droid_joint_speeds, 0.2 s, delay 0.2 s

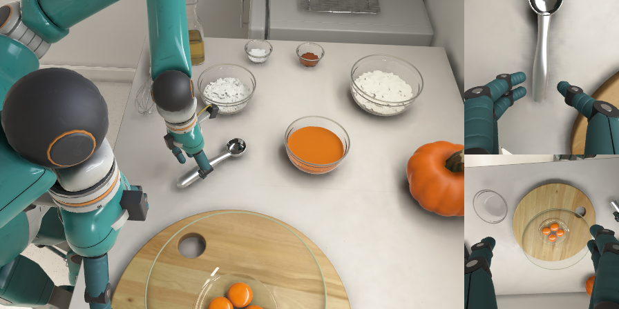R joints 169 80 -112 81 -52 115 124, 426 -314 356, 0 0 -100, 0 100 0, 126, tips 0 -75 146, 12 74 147, -12 74 147. L joints 136 47 -101 107 -72 74 34, 451 49 53, 8 9 -99, 68 -73 -1, 43, tips 0 30 145, 12 -29 147, -12 -29 146. Torso joints 417. Camera 565 -531 834, -3 62 -79, 100 6 0

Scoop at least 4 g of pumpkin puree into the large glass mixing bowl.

[0.01, -0.01, 0.01, -0.01, 0.00, 0.01, 0.01, 0.00, 0.000, 0.000, 0.000, 0.000, 0.000, 0.000, 0.000, 0.000, 0.000, 0.35, -0.64, -0.38, 0.00, -0.43, 0.38, 0.45, 0.66, 0.000, 0.000, 0.000, 0.000, 0.000, 0.000, 0.000, 0.000, 0.000, -0.004]
